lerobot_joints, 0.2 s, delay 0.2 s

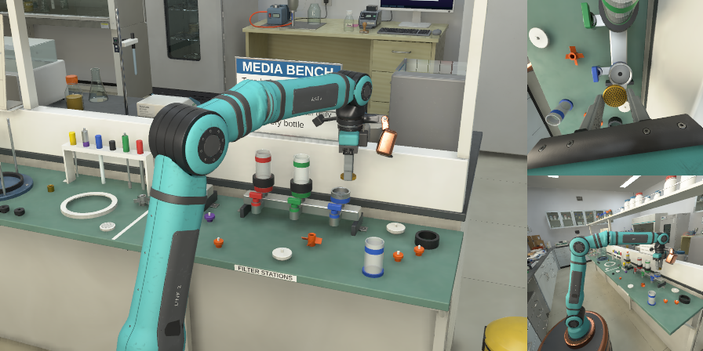R joints 21 12 85 0 83 61, 735 -258 166, 0 -1 -100, 99 14 0, 40. Camera -781 -561 796, 87 31 -38, 33 -94 -1
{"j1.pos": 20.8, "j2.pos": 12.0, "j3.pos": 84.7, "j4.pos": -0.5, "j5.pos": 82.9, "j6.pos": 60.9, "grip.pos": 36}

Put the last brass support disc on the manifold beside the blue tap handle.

{"j1.pos": 19.1, "j2.pos": 12.6, "j3.pos": 85.9, "j4.pos": 0.1, "j5.pos": 81.2, "j6.pos": 60.7, "grip.pos": 31}
